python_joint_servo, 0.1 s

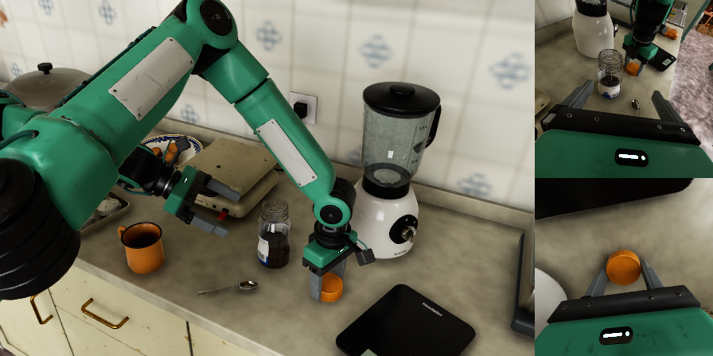R joints 107 -1 141 100 77 38 -150, 500 -494 18, 0 -1 -100, -90 43 0, 60. L joints 72 5 -96 98 -145 28 -139, 490 -280 151, 21 -86 -46, -97 -24 0, 110. Torso joints 754. Camera -146 -614 689, 79 31 -54, 37 -93 0
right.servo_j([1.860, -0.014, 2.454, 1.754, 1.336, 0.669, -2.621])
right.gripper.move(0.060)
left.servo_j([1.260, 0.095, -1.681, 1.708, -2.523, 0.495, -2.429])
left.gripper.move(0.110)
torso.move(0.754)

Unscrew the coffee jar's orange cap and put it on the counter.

right.servo_j([1.860, -0.015, 2.457, 1.757, 1.343, 0.659, -2.626])
right.gripper.move(0.085)
left.servo_j([1.248, 0.093, -1.677, 1.716, -2.537, 0.518, -2.420])
left.gripper.move(0.070)
